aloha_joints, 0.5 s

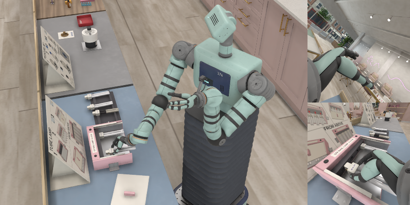R joints 39 4 -18 68 102 127 -76, 569 -237 63, 63 -22 -75, -44 -89 -11, 17, tips 13 19 104, 13 59 105, 6 38 53. L joints 52 -5 8 125 22 -80 102, 525 114 566, 66 -74 12, -70 -67 -24, 81, tips 13 10 103, 18 -89 104, 3 -89 105. Torso joints 341. Base. Camera 1397 911 1514, -54 -55 -63, -70 71 -2
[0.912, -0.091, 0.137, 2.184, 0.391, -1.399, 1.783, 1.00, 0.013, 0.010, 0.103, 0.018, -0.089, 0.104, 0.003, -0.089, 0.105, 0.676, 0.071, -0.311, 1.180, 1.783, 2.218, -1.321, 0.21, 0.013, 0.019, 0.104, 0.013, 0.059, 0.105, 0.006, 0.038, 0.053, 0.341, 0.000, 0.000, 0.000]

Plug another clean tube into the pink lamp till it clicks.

[0.913, -0.091, 0.137, 2.183, 0.391, -1.400, 1.783, 1.00, 0.013, 0.010, 0.103, 0.018, -0.089, 0.104, 0.003, -0.089, 0.105, 0.675, 0.095, -0.353, 1.143, 1.862, 2.175, -1.244, 0.02, 0.014, 0.034, 0.100, 0.015, 0.044, 0.101, 0.006, 0.038, 0.053, 0.340, 0.000, 0.000, 0.000]
